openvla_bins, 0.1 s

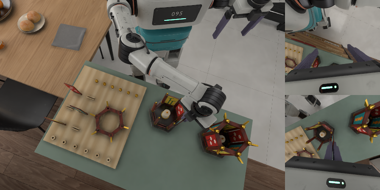R 187 100 721, -5 33 94, 63 74 -22, 4. L 392 -275 742, -5 33 94, 99 -13 10, 128. Base. Camera 1772, 5 -33 -94

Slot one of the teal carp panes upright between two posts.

126 131 140 128 128 128 0 128 128 128 128 128 128 255 128 128 128
